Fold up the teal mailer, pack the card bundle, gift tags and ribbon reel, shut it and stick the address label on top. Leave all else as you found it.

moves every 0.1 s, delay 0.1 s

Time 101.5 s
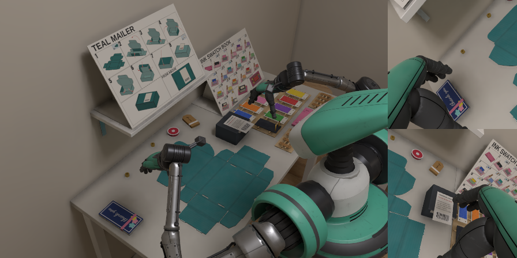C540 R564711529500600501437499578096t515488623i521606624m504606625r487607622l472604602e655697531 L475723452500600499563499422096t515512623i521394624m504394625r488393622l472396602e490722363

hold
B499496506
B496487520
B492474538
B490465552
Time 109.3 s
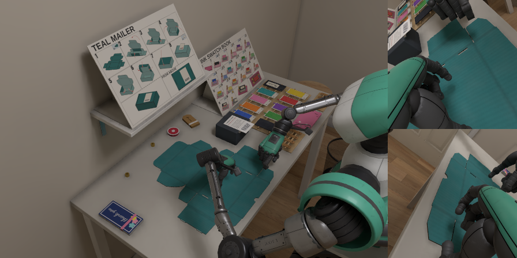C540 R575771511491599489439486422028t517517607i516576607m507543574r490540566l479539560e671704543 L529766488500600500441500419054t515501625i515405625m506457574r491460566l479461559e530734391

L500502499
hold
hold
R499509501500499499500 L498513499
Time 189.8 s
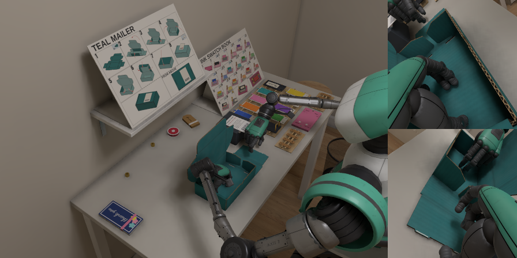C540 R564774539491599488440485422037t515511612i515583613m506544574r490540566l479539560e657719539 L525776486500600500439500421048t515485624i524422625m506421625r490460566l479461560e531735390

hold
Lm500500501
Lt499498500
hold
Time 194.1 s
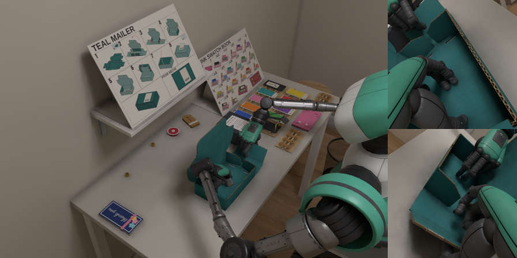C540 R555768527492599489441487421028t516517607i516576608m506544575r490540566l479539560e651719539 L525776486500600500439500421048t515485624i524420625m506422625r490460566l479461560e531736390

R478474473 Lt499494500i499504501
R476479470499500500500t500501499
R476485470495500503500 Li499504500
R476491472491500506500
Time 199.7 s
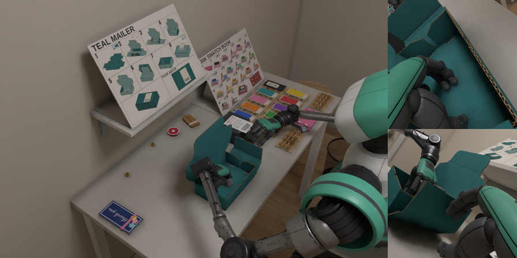C540 R560763532439571464439429464043t515518625i524576626m506576625r490540566l478539559e675731527 L525776486499600501439500421048t515484624i524420625m506422625r490460566l479461560e531735390

R479507474500497500500
R479504474500493500500 Lt498498501i500500501
R481502476501490498500 Lm501499500
R484499480503488496500 Li500501500m501498500
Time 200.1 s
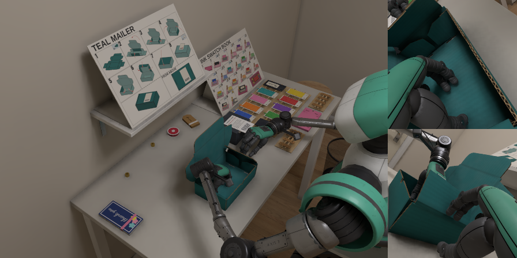C540 R552764521443571459442430459043t515518625i524576626m506576625r490540566l478539559e668735527 L525776486500600501439500421046t515484625i524420626m506424625r490460566l479461560e531735390

R487497485505488494500 Lt498499500m501497500
R489498487507488492500 Li500501500m500498500
R490498488508488491500e478487513
R490499489510489490500
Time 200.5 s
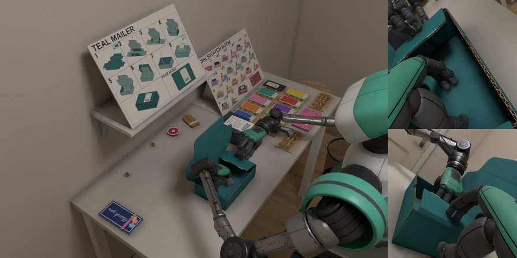C540 R548763515458580457444440443043t515518625i524576626m506576625r490540566l478539559e659732531 L525776486500600500439500421048t515484625i524420626m506422625r490460566l479461560e531735390

R491500491511491490500 Li500502500
R492502491511492490500
R493502493509494492500 Lt499499500
Li500503500
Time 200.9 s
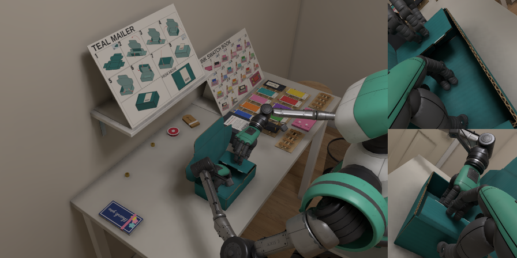C540 R546763511474591466445458428044t515518625i524576626m506576625r490540566l478539559e651728534 L525776486500600500439500421048t515484625i524420625m506422625r490460566l479461560e531735390

hold
R499501501 Lt499500499
Rt500502500i500499500
R498503500502500498500i500494500 Li500504500
R498505500505500496500 Lt499499500
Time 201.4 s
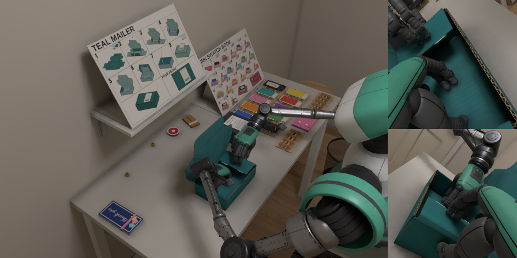C540 R546763511474591467445458428043t515518625i524575626m506576625r490540566l478539559e650727535 L525776486500600501439501421048t515485624i524421625m506422625r490460566l479461560e532735390

R498506499508500494500i500497500
R498507499509500493500t500509498i499497499m500496499r500500499l500500499
R498508499511500492500r500500498 Lt499498501
R497511499513500490500i499496499m500496499r500500497l501500498 Lm500499501
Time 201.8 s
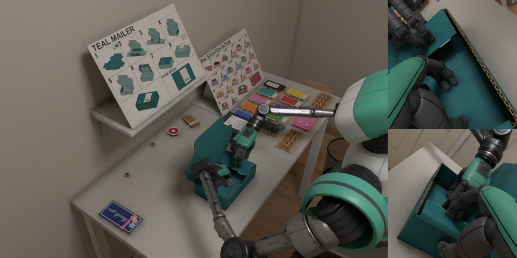C540 R546765511482596477442471424037t515521624i524572625m506574625r490540566l478539559e648725536 L525776486500600501439501421048t515485624i524421625m506422625r490460566l479461560e532735390

R497512499514500489500t501505500 Li500504500
R497512499514500489500i500497500 Lm500498501
R498510499512499490500t500503500i500497500m500499500
R499508501510499492500t500505499i500496500m500498500l500500499
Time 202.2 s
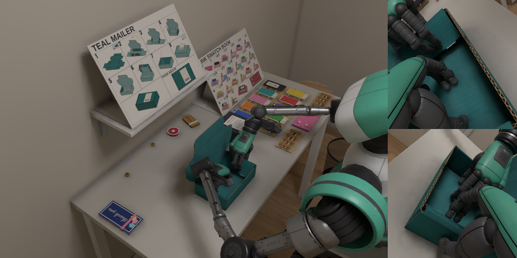C540 R546770512497600496439495421031t515525624i523570625m506572624r490540563l479539557e642722537 L525776486500600501439500421048t515485624i524421625m506422625r490460566l479461560e531735390

R499505501506500495500t500506499i500496500m500497500r500501499
R499503501503500498500t500508499i500496500m500496500l500501499 Li500505501m501498501
Rt500508498i500495499m500496499r500501499
Rt500510498i500495499m500496499r499500499l500501499 Li500505500
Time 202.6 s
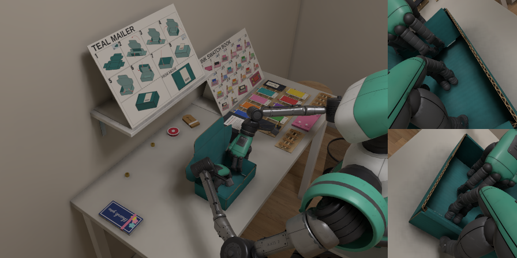C540 R547771512503600504439505421025t515528624i523566625m506568624r490541562l479540556e640721537 L525776486500600501439500421048t515485624i524421626m506422625r490460566l479461560e532735390

Rt500511498i500494499m500496499
R499502501500500500500t500512497m500496499r500500499l500500499 Lm500498500
R500502503501500499500t501514497i499493498m500496499r500500499
R501502504499500500500t501515496i499493498m500496499r500500498
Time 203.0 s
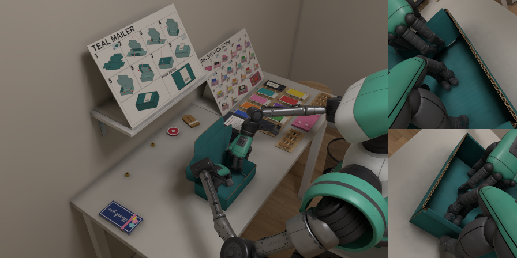C540 R547771512503600505440506421020t515529623i524564625m506564623r490542562l478540556e639721537 L525776486500600501439501421048t515485624i524421626m507421625r490460566l479461560e532735390

R501502505495501503500t501515496i499492498m500495499l500500499 Li500505499
R502501506491501506500t501516495i499492498m500495499 Lm499499500
R502501507489501508500t501516495i499491497m499494498e516503502 Li500506499
R502500507488501508500t501517495i499490497m499493498l501500499
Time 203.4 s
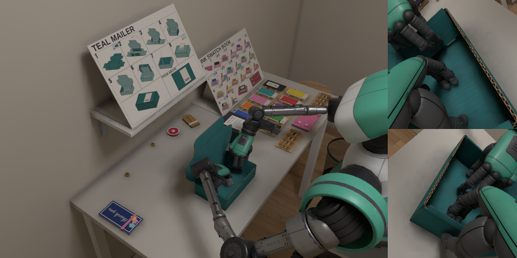C540 R547771513498600498440497420015t515533623i524562625m506562624r490542560l478540555e644722537 L525776486499600500439500421047t515484624i524424625m506420625r490460566l479461560e531735390

R502500507488501508500t502518494i498489497m499492497 Lt499499501i500502500m500500501
R502501507488500508500t502519494i498488497m500491497r500500499 Li500501501m500501501
R502501506489500507500t502520493i498487496m500490496
R501501506492501505500t502521492i498486495m500489495l500501499 Li499499501
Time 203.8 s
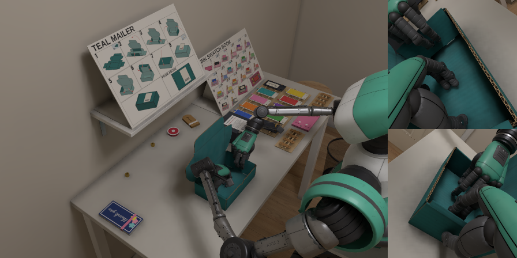C540 R548770514486598483442478422012t515535623i523562625m506562624r490543559l479540554e648724537 L525776486499600500439500421046t515484625i524425625m506420625r490460566l479461560e531735390

Rt502522491i498484494m499487494 Lt499500500i499498500m500502500
Rt502523491r500499499 Li499497500
R500501504t502524490i498484494m499486494 Lt499501500i500496500
Rt503525490i497484494r500500498l500500499 Lt500501500
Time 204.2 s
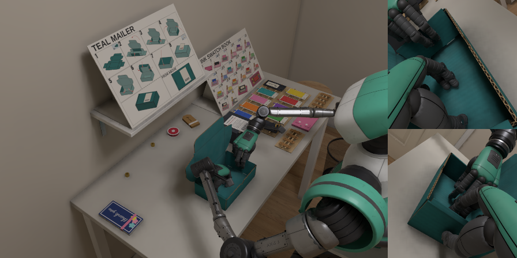C540 R548770514483596479442473423011t515535623i524561625m505561624r490543559l478541553e649725536 L525776486499600500439500421045t515483625i523425625m506420625r490460566l479461560e531735390

R501500505497501501500t503526489m500486493 Li500496500m500503500
R502498507495501502500t503527488i497483493m500485492 Lt500502500i500495500
R502497508493501504500 Lm499503501
R502495507493501505500t503528487i497481492m499484491 Li500495501
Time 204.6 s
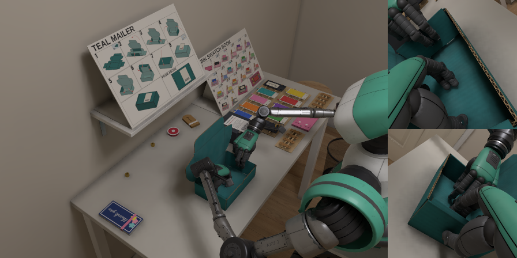C540 R548770514481595476442470424010t515536623i524561626m506561625r490543558l478541552e651726536 L525776486499600500439500421045t515483624i523423625m506421625r490460566l479461560e531736390

R501494505 Lt499504501
R500494503499500500500t503529486m499483490r500500498l500501499 Lm500502501
Lt499506501
R499494502500500500500 Lm501500501
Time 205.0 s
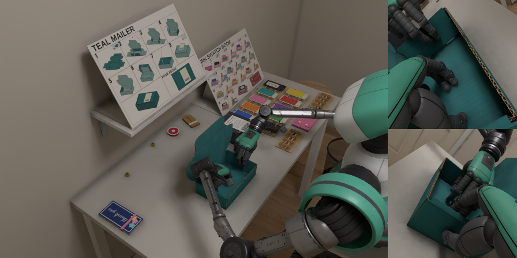C540 R549770515479594473443466425010t515536623i525560625m508561624r490543556l478542551e651726536 L525776487500600501439501421044t515481624i523421626m506423625r490460566l479461560e531736390

Lt499508500
hold
Lt499509500i500498500m501499500
R499495503501500499500 Lt499509501
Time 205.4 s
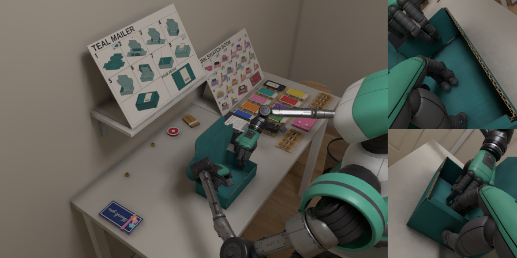C540 R549770515480594473443466425009t515536623i525560625m508560624r490543556l478542551e651726536 L525776487500600501439501421044t515482624i524421625m506423625r490460566l479461560e531736390

R500497503504500497500 Lt499510501
R500498503506500495500 Lt499511501m500498501
R499499503508500494500 Lt499512501i500499500
R499501502509500493500 Lt499513501
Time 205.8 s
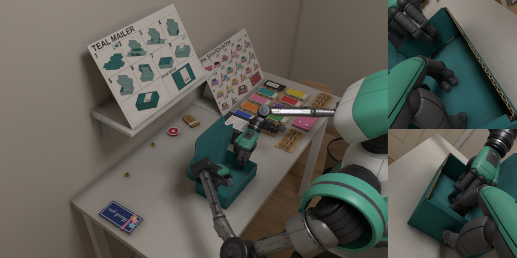C540 R549770515487598483441479422007t516538623i525560625m508560624r490543555l478542551e650724537 L525776487500600501439501421044t515481624i524421625m506423625r490460566l479461560e531736390

R499502501508500493500t504527487m497483490 Lm500498501
R499502502506500495500 Lt499514501i500500501
Lt499515501m500497501
hold
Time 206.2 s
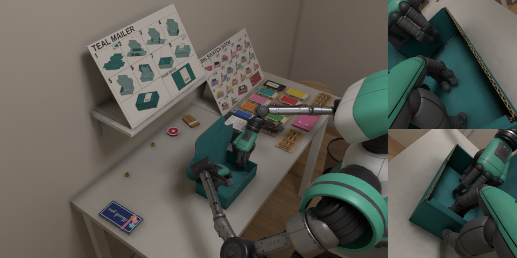C540 R549770515492599490440487421006t516538623i525559625m510559623r490543555l478542551e647723537 L525776487500600501439501421045t515483624i523421626m506423625r490460566l479461560e531736390

R500502503500500499500 Lt499515501i501500500
hold
Lm500497500
R500504502499500500500t503522490i496486494m496486493
R500509502498500501500t502518493i496488496m496488494 Lt500513500
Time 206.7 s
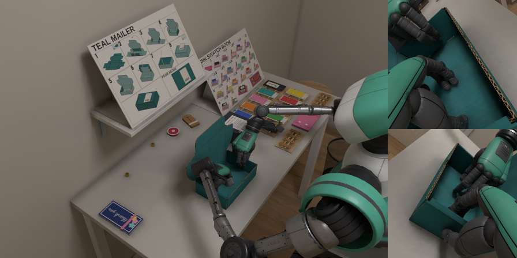C540 R549770515492599490440487421006t516538623i525558625m510559623r490543555l478542551e647723537 L525776487499600500439500421049t515485625i524421626m506421625r490460566l479461560e531735391

R500513502t502516494i497489496m496489494 Lt500510500m500499500
R499517502500500498500t502515495i498490497m497490495 Lt501497499i500503499m500503499r500500499l500500499
R499520501502500495500t501517493i499492497m498495498 Lt501488498i499506499m500507499r500500497l500500497
R499521501505500493500t501516493m499496499 Lt502481497i499510499m500510498l501500497
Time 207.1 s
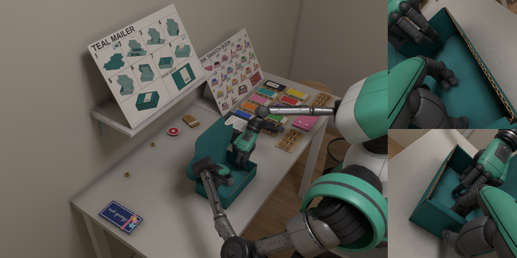C540 R549771515490599491440486421004t517537623i523556624m506557622r490544555l478542551e647723537 L525776486499600500439500421050t514486625i524421625m506421625r490460566l479461559e531735391

R499521500506501492500t500515494m500497500 Lr500500497
R499520500506501491500i499494498m500497499e490497500 Lt503487499i500508500m500502500r500500497l501499497
R499519500504500492500t500514495 Lt502496500i500505500m500497501
R499519500502500494500 Lt501504501i500502500m500496501r500500497
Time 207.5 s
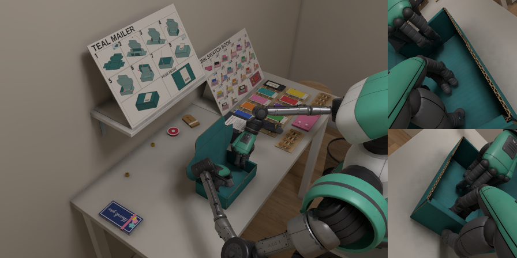C540 R549772515497600501439499421005t516538622i524557624m506557623r490543554l478542551e644720538 L525776486500600501439501421031t515473623i523423625m506429624r490460562l479461556e532736390

R500518501i499495498 Lt500506501i500501500m500496501r500500497l500500498
Lt500508501m500497500r500499498l500499499
Lt500509501i501500500r500498500
R500516501498500498500t500510497i499496499m500498500 Lt500510502i501499501m500497501l500500501
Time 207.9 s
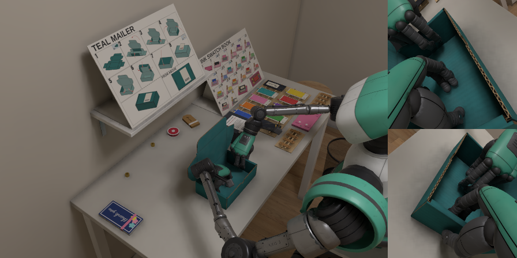C540 R548772515499600503439501420005t516537623i524557624m506557622r490543553l478542551e643720538 L525776486500600501439501421034t515473623i523423625m506425624r490460559l479460553e532736390

R500514502496500499500t500503499i500499500m500499500r500500501 Lt500517503i501494502m500490502r500500502l500500502
R500510502495500500500t500499500i500501500m500501500r500500501 Lt500528503i501479502m500478502r500501504
R501507502494501500500t500499500i500502500m500502500r500500501 Lt500538500i500474500m500473500r500501505l500500502
R500504502494501501500t500499500i500502500m500503500r500500501 Lt500536498i500474498m500474499
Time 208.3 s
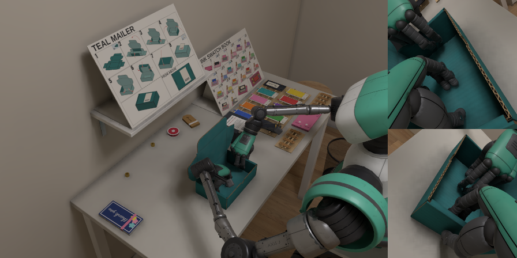C540 R548772515496600500440498420008t516535623i524557624m506557623r490543553l478542551e645721538 L525776486500600501439501421052t515480625i524414627m506411627r490460562l478460555e532736390

R500501502494500501500t500499500i500503500m500503500 Lt500538495i500487497l500500502
R500499503494500502500t500494500i500508500m500507500r500499502l500499501 Lt500538491m500495500r500500502e499500495
R500499502t499485501i500514501m500514502r500496504l501498503 Lt500521493r500500501l500500502e492491493
Rt499481501i500518501m500519502r500497509l501498505 Lt500519493e485482492
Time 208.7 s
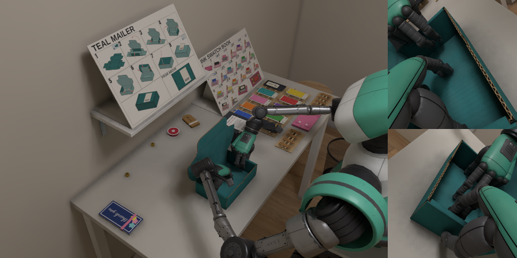C540 R549771515493599492440490421022t516529623i524565625m506565623r490542556l478541552e646722538 L526776487500600502439501421096t515507624i524394624m506395625r490460566l478460558e530734390

Rt499483501i500516501m500516502l501499503 L496512495t500519492l501501502e483478493
Rm500510501r500501509l501498503 Lt501519491e484477495
Ri500505500r500501509l501499503 Lt501520491m500497501e485476497
Rt500498500r500500508l501499503 Le486475499
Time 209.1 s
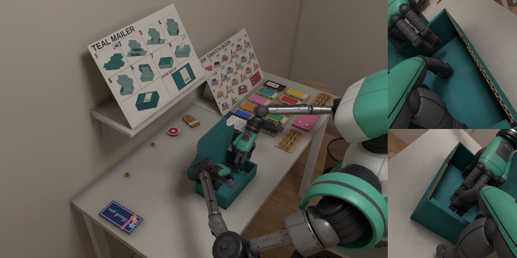C540 R549771515493599492440489421053t515513624i524581626m506581625r490540564l478539556e647722538 L526777487501600503439502421096t515508624i524394624m506396625r490460566l479461559e523724387

Rr499500506 L496511495t500520491m500495501e487475501
R499503500l500500501 L497510496m500494501e488476503
R499497500498500500500l500500501 L502498504497499501500t501520491e491481506
R499489500497500501500 L508485513498497500500m499493500e495487510
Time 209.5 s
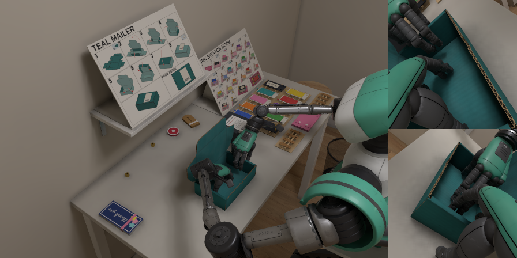C540 R549770516493599492440489421056t515511624i524582625m506582625r490540569l479539559e647722538 L526777487501600503439503421096t515511623i524394624m507397625r490460566l479461559e518715388

R499481500496500502500r500500501 L509481515502492499500m499496500
R500477501496500503500r501500499 L507485510506487498500t500493504m500501500
R504473504492500506500r501500498 L504492505509485497500t499485507m500503500
R506467508488500508500 L502493504510484497500t499485507
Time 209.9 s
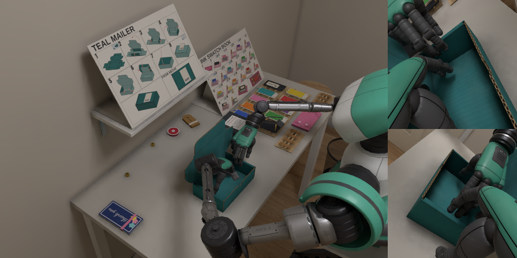C540 R548762516489598486440482422056t515511624i524582625m506582625r490540571l479539559e649720539 L529771492502600507450508413096t516525617i524394624m506391626r490460566l479461559e518714385

R507466512486502509500r500500498 L501495504510484497500t499491504
R505468514486503508500r500500498 L501495504510484497500
R503473516485506507500r500500498e512498501 L502495503510484497500
R501478517485508505500r500500498 L502495503510484497500
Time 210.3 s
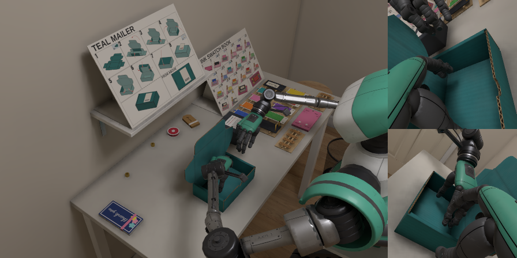C540 R550748520476592468441460429056t515511624i524582625m506582625r490540568l479539559e655719539 L529768495503597522472522407096t515513623i524394624m506393626r490460566l479461559e519715378

R500481518485509504500r500500498 L503496503510485498500
R500482517486509503500 L503497502510485499500
R500482517486509503500 L503497502511484500500
R500482517485510503500 L503498501511484501500
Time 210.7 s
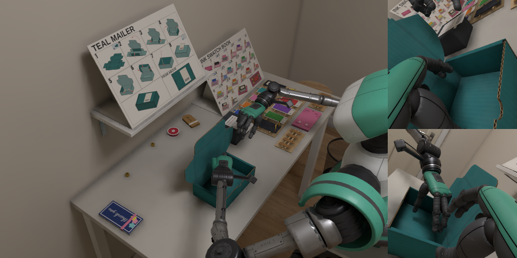C540 R550740527466582454436444447056t515511624i524582625m506582625r490540566l479539559e659720539 L530766496499593536494536407096t515513623i524394624m506393626r490460566l479461559e523722372

R499483517485510504500 L503498501511484502500
R497484517486509503500 L503498501510484502500
R492485515486509503500 L502499501510484503500
R486487514486509503500 L502500501510484503500
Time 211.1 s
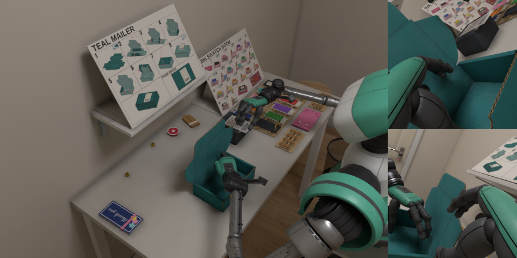C540 R549732533455569443434432469056t515511624i524582625m506582625r490540566l479539559e660722537 L531764497488587549513550414096t515513623i524394624m506393626r490460566l479461559e535737368

R481491511487509503500 L502500500510484504500e545537499
R479494509489508503500 L502499500510483504500
R482496507492506502500 L503499501510483504500
R487497505495504501500 L503500501510484504500
